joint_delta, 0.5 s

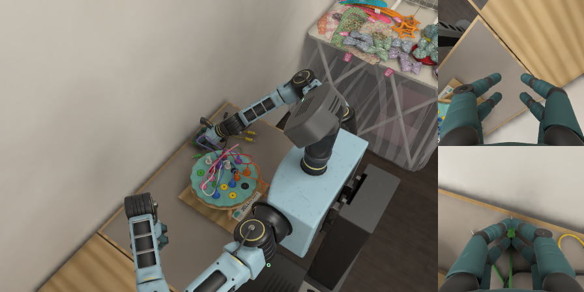R joints 69 46 -107 90 -154 28 -23, 590 -178 33, 64 24 -73, 34 -94 0, 0, tips 19 -4 132, 19 7 133, -19 9 133, -19 -8 133. L joints 75 88 -73 128 -89 92 87, 363 337 230, 0 0 -100, 68 73 0, 30, tips 18 23 131, 19 -23 131, -19 -23 131, -19 23 131. Torso joints 753. Base. Camera -99 628 1360, 36 -50 -79, -81 -59 0

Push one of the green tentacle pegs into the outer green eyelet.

R720480467543919714305500t500523485i500465475m500465476r500535476 L501501501501501501500500i500500500m500500500r500500500 B500500500
